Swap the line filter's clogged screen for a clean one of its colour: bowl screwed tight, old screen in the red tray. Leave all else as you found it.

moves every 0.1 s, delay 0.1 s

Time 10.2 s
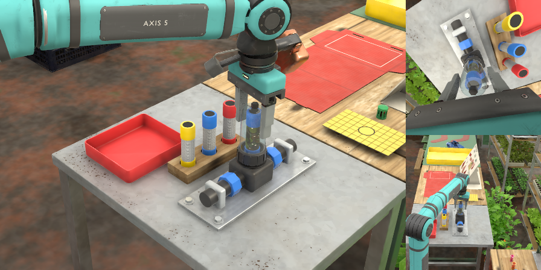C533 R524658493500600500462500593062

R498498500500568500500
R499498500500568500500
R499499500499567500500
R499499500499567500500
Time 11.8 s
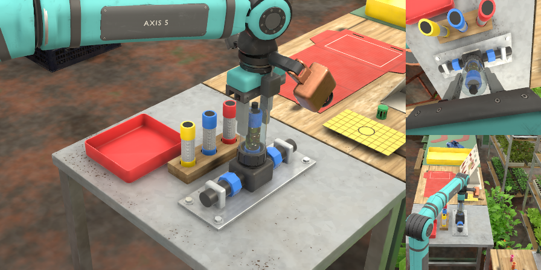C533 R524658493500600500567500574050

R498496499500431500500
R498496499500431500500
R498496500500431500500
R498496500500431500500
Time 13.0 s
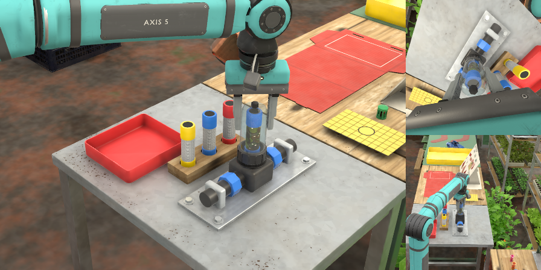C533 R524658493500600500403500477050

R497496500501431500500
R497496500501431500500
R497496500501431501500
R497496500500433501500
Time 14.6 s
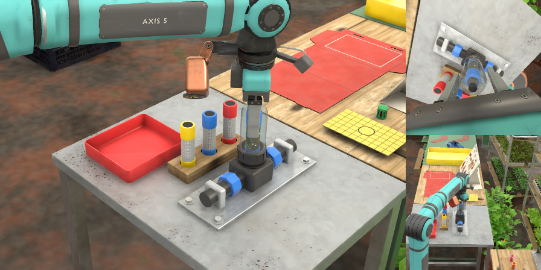C533 R523657493500600500487500401062

R499499500500567500500
R499499500501568500500
R499499500501568500500
R499499499500567500500
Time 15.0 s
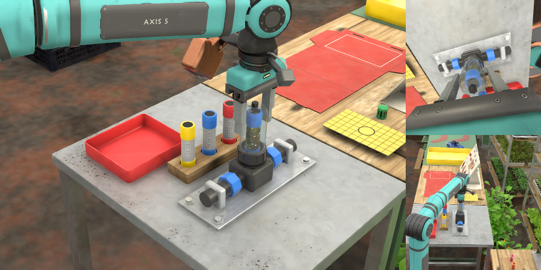C533 R524658493500600500414500449062

R499499499500567500500
R499499500500568500500
R499499500500568500500
R499499500500568500500
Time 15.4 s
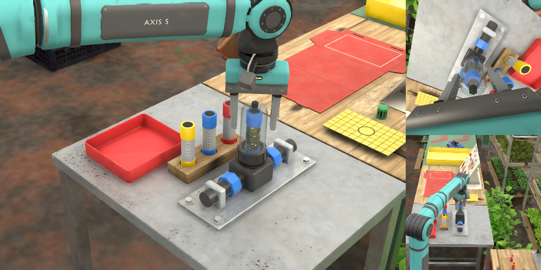C533 R524658493500600500401500517062

R499499500500567500500
R499499500500568499500
R499498500500568499500
R499498499500568499500
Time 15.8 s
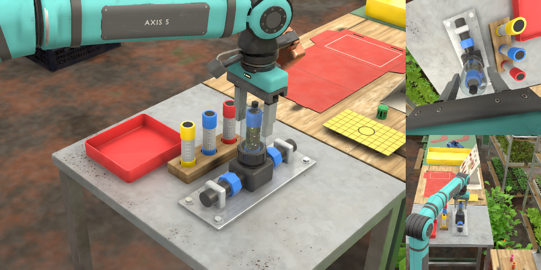C533 R524658493500600500445500583062

R499499500500567500500
R499499500500567500500
R499499500499568500500
R499499500499568500500
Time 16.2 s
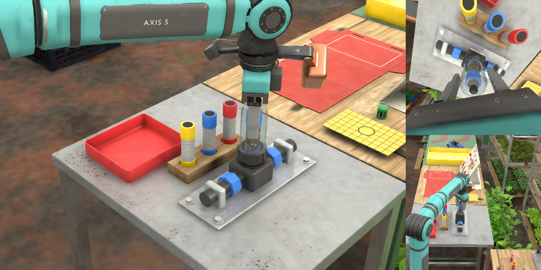C533 R524658493500600501532500595062

R499499500499568500500
R499499500500567500500
R499499500500564500500
R498498499500549500500
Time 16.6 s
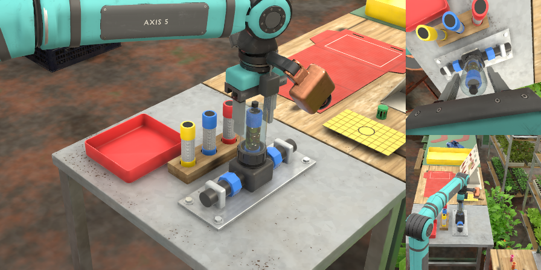C533 R524658493500600500586500551062

R499498500500530500478
R499498500500510500500
R499498500500494500500
R498497500500472500500
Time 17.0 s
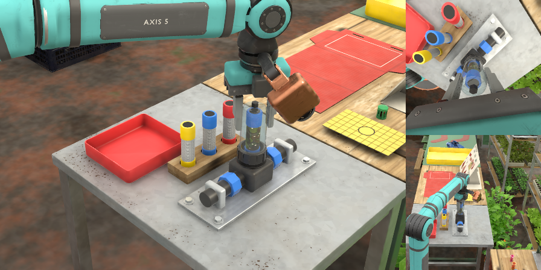C533 R524658493500600500598500519050

R498497500500451500500
R498497500500437500500
R498497500500432500500
R498497500500432500500
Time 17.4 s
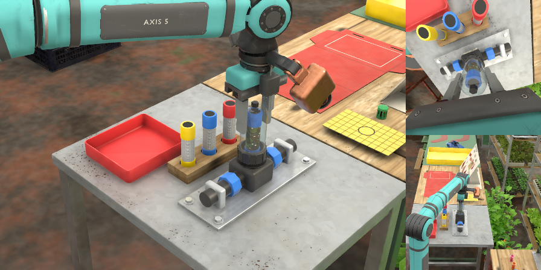C533 R524657493500600500567500575050

R498497500500431500500
R498497500500431500500
R498497500500431500500
R498497500500432500500
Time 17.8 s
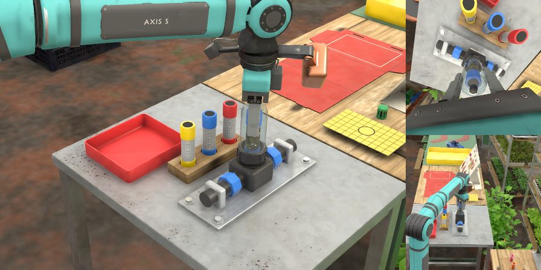C533 R524657493500600500492500600050

R498497500500431500500
R498497500500431500500
R498497500500431500500
R498497500501432500500
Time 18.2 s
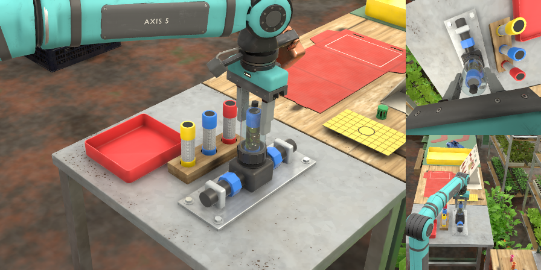C533 R524657493500600500429500570050

R498497500501432500500
R498497500501431500500
R498497500501431500500
R498497500501431500500
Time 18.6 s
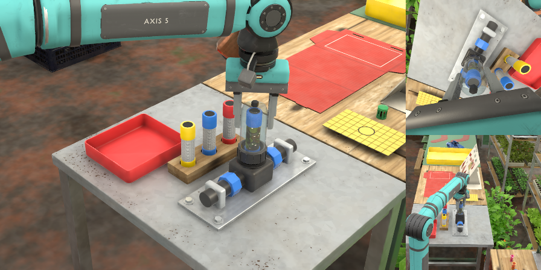C533 R524657493500600500401500486050

R498497500501431500500
R498497500501431500500
R498497500501431500500
R498497500501432500500
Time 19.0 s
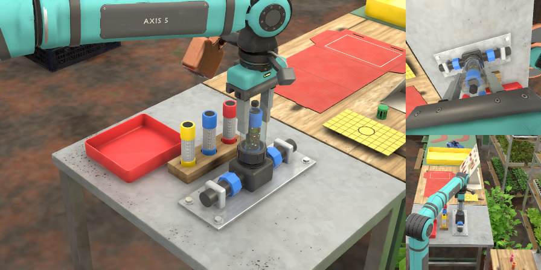C533 R524657493500600500442500419050

R498497500501434500500
R498497500501445501500
R498497500500460501500
R498497500500477501500
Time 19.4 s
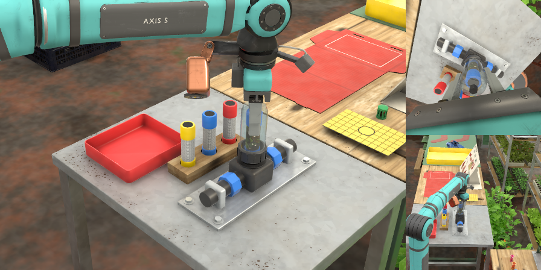C533 R524657493500600500501500400050

hold
hold
hold
hold
R498497500500508501512
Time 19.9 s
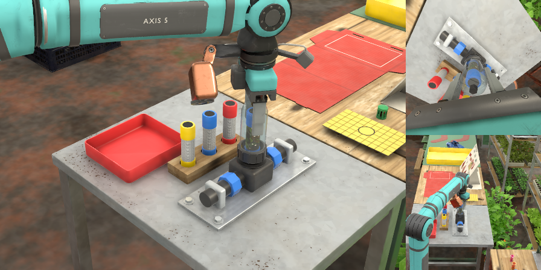C533 R524657493500600500514500401050

R498498500500519501500
R499500500500538500500
R499501500500553500500
R499500500500563500500
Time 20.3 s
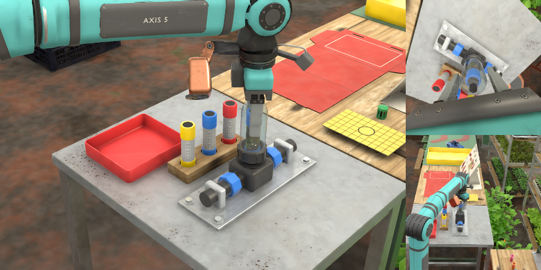C533 R524657493500600500495500400062

R499499500501567500500
R499499500501568500500
R499499499500568500500
R499499499500568500500
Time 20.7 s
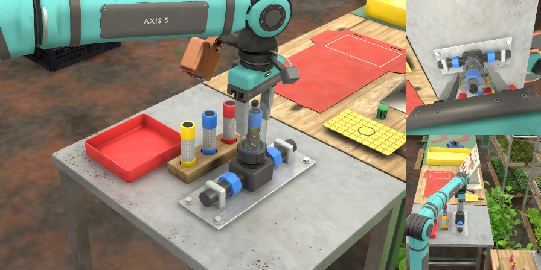C533 R524657493500600500426500432062

R499499500500568500500
R499499500500568500500
R498499500500567500500
R499499500500567500500
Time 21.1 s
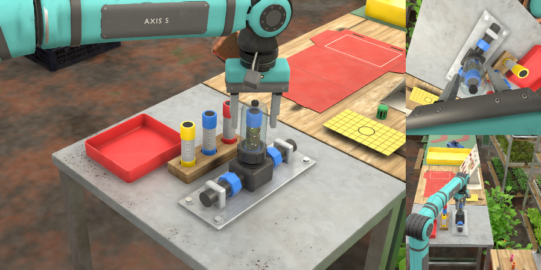C533 R524657493499600500401499517062

R499499500500567499500
R499498500500568499500
R499498499500568499500
R499498499500568500500
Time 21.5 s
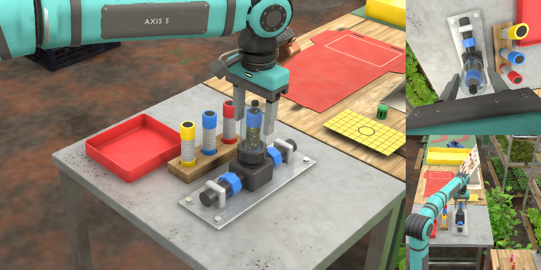C533 R524657493500600500436500577062

R499499500500568500500
R499499500500568500500
R499499500499567500500
R499499500499567500500
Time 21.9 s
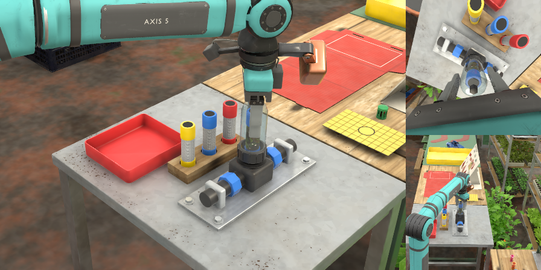C533 R524657493500600501522499597062

R499499500499567500500
R499499500500568500500
R498499500500565500500
R499499500500549500500
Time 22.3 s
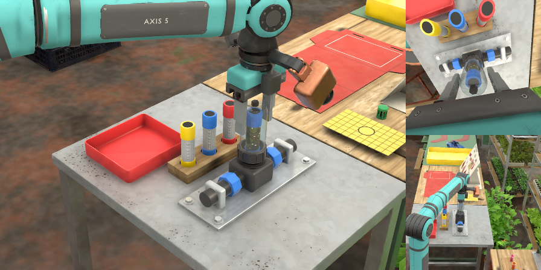C533 R524657493500600500586500551062

R499499500499530500478
R499498500499510500500
R499497500500494500500
R498497499500471500500
